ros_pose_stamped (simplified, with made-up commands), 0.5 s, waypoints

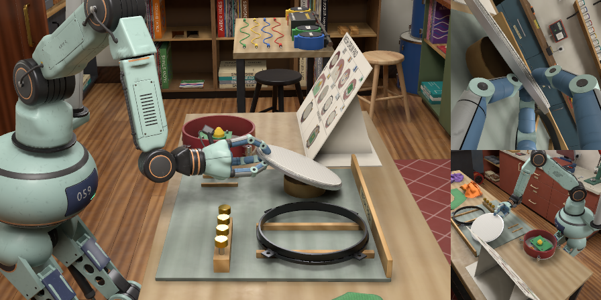R 563 -13 960, 77 63 -9, 58 -64 50, 0, tips 0 -4 145, 11 9 144, -5 4 145. Base. Camera 995 -1306 1538, -35 86 -38, 93 37 -3
pose: {position: {x: 0.5628, y: -0.0126, z: 0.9597}, orientation: {x: -0.605, y: -0.421, z: -0.673, w: 0.052}}
gripper: {position: 0.0003}
thumb: {thumb_x: 0.0000, thumb_y: -0.0039, thumb_z: 0.1455}
index: {index_x: 0.0114, index_y: 0.0086, index_z: 0.1443}
middle: {middle_x: -0.0045, middle_y: 0.0043, middle_z: 0.1453}
base: {forward: 0.0000, left: 0.0000, turn_left: 0.000}

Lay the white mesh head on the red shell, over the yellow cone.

pose: {position: {x: 0.5630, y: -0.0127, z: 0.9742}, orientation: {x: -0.588, y: -0.408, z: -0.696, w: 0.055}}
gripper: {position: 0.0193}
thumb: {thumb_x: 0.0000, thumb_y: 0.0176, thumb_z: 0.1303}
index: {index_x: -0.0107, index_y: -0.0060, index_z: 0.1272}
middle: {middle_x: 0.0204, middle_y: -0.0113, middle_z: 0.1231}
